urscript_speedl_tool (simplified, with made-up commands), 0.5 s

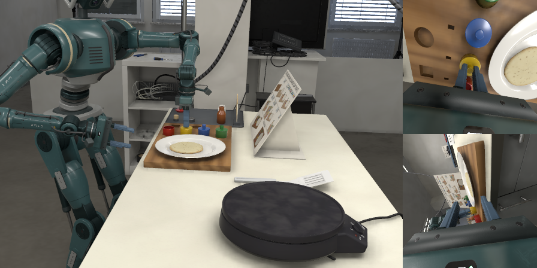R -247 511 1529, 96 23 13, -23 97 -3, 50. L -47 511 1735, 0 100 0, -7 0 -100, 14. Base. Camera 1432, 1 30 95, 100 -3 0

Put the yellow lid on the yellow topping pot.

right: speedl(in_tool([0.000, 0.000, 0.000, 0.00, 0.00, 0.00]), a=5)
right: rq_move(139)
left: speedl(in_tool([0.000, 0.000, -0.003, 0.00, 0.00, 0.00]), a=5)
left: rq_move(199)
set_base([0.000, 0.000, 0.000])
